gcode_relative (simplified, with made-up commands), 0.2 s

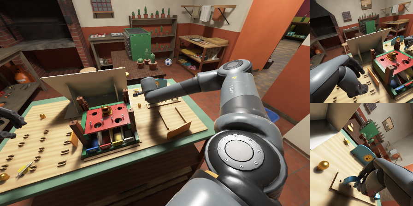R 604 -454 77, -7 -30 -95, 81 -57 12, 0, tips 15 36 122, 25 58 125, 6 46 121, -13 40 62. L 590 145 247, -16 -39 -91, -93 37 0, 30, tips 16 -24 124, 26 -70 125, 6 -70 125, -13 -40 66. Base. Head -39 40. Camera 116 -54 554, 59 -49 -64, -64 -77 0

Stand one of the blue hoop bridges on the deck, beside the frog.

T1 G91 G1 X-0.2 Y0.2 Z1.2 A0.0 B0.0 C0.0 S0.0
T1 M100 (index) 0.0 -1.2 0.1
T1 M100 (ring) 0.0 0.0 -2.2
T2 G91 G1 X0.0 Y0.0 Z0.0 A0.0 B0.0 C0.0 S29.6
